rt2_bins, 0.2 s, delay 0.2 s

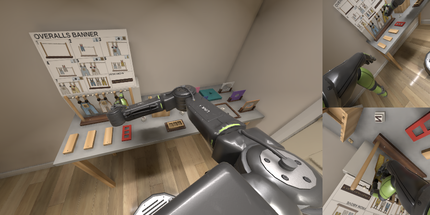R 648 -87 167, 94 -25 24, 25 0 -97, 11, tips 18 28 106, 18 66 108, 6 44 74, -10 41 64, -22 39 58. L 328 483 239, 0 -1 -100, -81 58 -1, 96, tips 15 12 123, 21 -106 124, 4 -106 125, -13 -107 122, -28 -104 102. Base. Head -30 44. Camera 94 -38 564, 62 -36 -69, -49 -87 0

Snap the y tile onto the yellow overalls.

0 120 130 127 129 134 126 225 128 128 128 128 128 128 128 128 128 128 127 129 128 128 128 128 128 128 128 128 128 0 128 128 128 128 128 128 128 128 128 128 128 128 128 128 128 128 128 128 128 128
